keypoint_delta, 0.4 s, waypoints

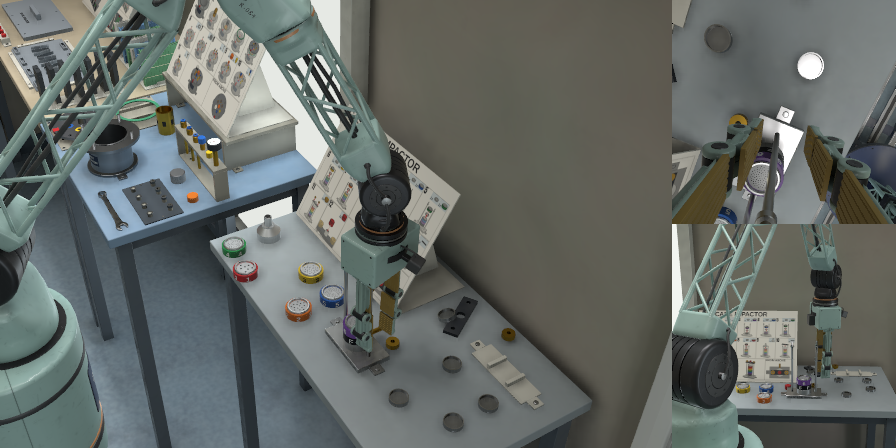R 75 1091 1093, 0 100 1, -70 0 -71, 50. Camera 2047, 0 61 79, 100 0 0

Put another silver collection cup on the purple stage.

R541541422502501497502501497
